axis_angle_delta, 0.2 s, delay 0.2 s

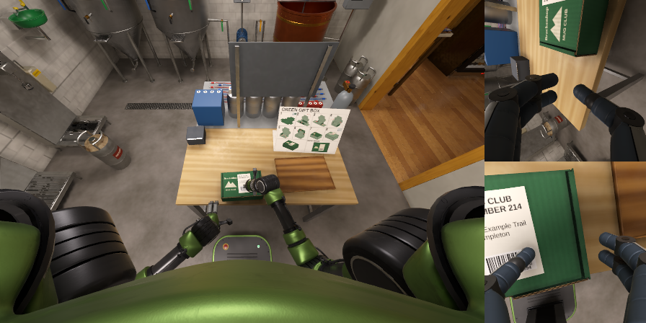R 427 -86 101, 35 -21 -91, -3 -98 22, 76, tips 0 -46 146, 12 48 146, -12 48 146. L 294 130 160, 77 4 -64, -64 -4 -77, 18, tips 0 18 145, 12 -17 147, -12 -17 147. Base. Camera 97 0 947, 50 0 -87, -1 -100 0

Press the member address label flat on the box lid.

right position: -0.4 -3.5 5.5; rotation: -0.88 -0.33 0.33 0.8; gripper: 8.0; thumb: 0.0 -0.3 0.0; index: 0.0 0.0 0.0; middle: 0.0 0.0 0.0
left position: 0.0 0.0 0.0; gripper: 1.8; thumb: 0.0 0.0 0.0; index: 0.0 0.0 0.0; middle: 0.0 0.0 0.0
base: 0.0 0.0 0.0
